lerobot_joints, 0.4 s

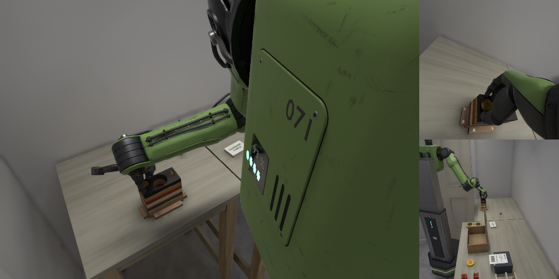R joints -22 37 113 -99 107, 281 -427 125, 0 1 -100, -9 -100 -1, 36, tips 15 21 124, 24 72 125, 6 72 125, -10 40 64. Torso joints 929. Base. Camera 195 112 686, -16 -77 -62, -98 22 -2
{"j1.pos": -21.9, "j2.pos": 37.4, "j3.pos": 113.2, "j4.pos": -98.6, "j5.pos": 107.0, "grip.pos": 37, "thumb_x.pos": 14.9, "thumb_y.pos": 21.0, "thumb_z.pos": 124.2, "index_x.pos": 24.0, "index_y.pos": 72.0, "index_z.pos": 125.2, "middle_x.pos": 5.8, "middle_y.pos": 71.6, "middle_z.pos": 124.8, "ring_x.pos": -9.9, "ring_y.pos": 39.9, "ring_z.pos": 64.1, "t1.pos": 929.4, "forward.pos": 0.0, "left.pos": 0.0, "turn_left.pos": 0.0}

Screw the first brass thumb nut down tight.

{"j1.pos": -38.5, "j2.pos": 49.8, "j3.pos": 117.4, "j4.pos": -66.7, "j5.pos": 91.1, "grip.pos": 37, "thumb_x.pos": 14.8, "thumb_y.pos": 20.3, "thumb_z.pos": 124.2, "index_x.pos": 24.0, "index_y.pos": 72.0, "index_z.pos": 125.2, "middle_x.pos": 5.8, "middle_y.pos": 71.7, "middle_z.pos": 124.8, "ring_x.pos": -9.9, "ring_y.pos": 40.1, "ring_z.pos": 65.6, "t1.pos": 929.4, "forward.pos": 0.0, "left.pos": 0.0, "turn_left.pos": 0.0}
